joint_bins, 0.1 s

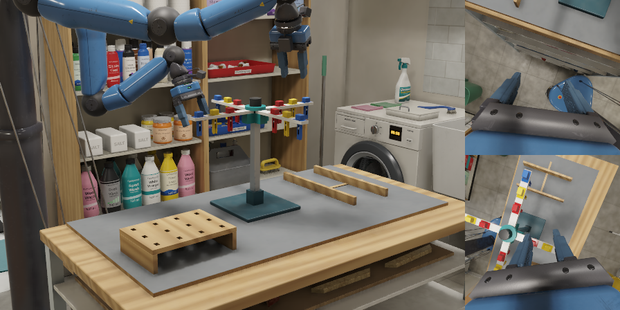R joints 3 72 41 21 -106 111, 765 -177 409, 11 33 -94, 96 -29 1, 42. L joints 4 -8 135 11 -105 143, 422 196 197, 36 -16 -92, -60 -80 -9, 84. Torso joints 824. Base. Camera 843 -1802 612, -14 96 -26, 99 15 0

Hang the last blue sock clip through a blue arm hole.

128 128 128 128 128 128 114 128 128 128 128 128 128 229 128 128 128 128
